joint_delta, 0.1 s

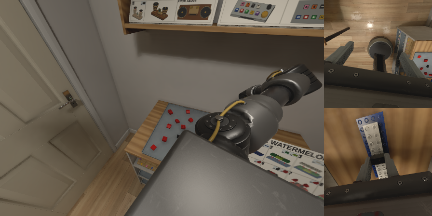R joints 69 116 -127 75 -36 22 39, -26 -792 64, 0 0 -100, 30 -95 0, 30. L joints 137 6 -134 68 -79 56 139, 585 186 483, 0 0 -100, 0 -100 0, 110. Torso joints 808. Base. Head -54 41. Camera 99 -68 692, 44 -61 -66, -81 -58 0

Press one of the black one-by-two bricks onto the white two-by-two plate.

R511496484498507497503470 B500500500 E501500
